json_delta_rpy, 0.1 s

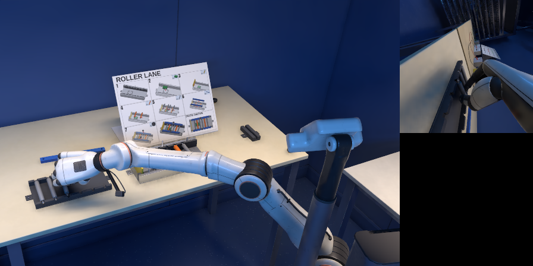R 474 813 33, 60 33 -73, -29 94 19, 2, tips 21 49 176, 23 81 178, 9 63 93, -14 58 83, -31 58 75. Base. Camera -768 633 1054, 81 -19 -55, -18 -98 7

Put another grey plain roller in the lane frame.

{"arm": {"position": {"x": 0.3, "y": -1.2, "z": 16.4}, "grip": 0.00, "index": {"index_x": -0.1, "index_y": -1.0, "index_z": -0.8}, "ring": {"ring_x": -0.1, "ring_y": 0.3, "ring_z": -1.1}}}
